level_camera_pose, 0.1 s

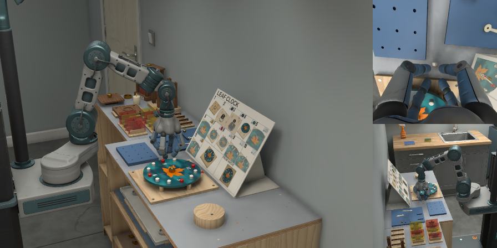R -77 836 1761, 0 100 0, 96 0 -27, 33, tips 0 -26 158, 26 0 158, 0 26 158, -26 0 157. Base. Camera 871, 0 38 93, 100 0 0
R481709690500600500596500473033t500500500i500500500m500500500r500500500 B500500500

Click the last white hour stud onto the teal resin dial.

R481710690500600500598500478032
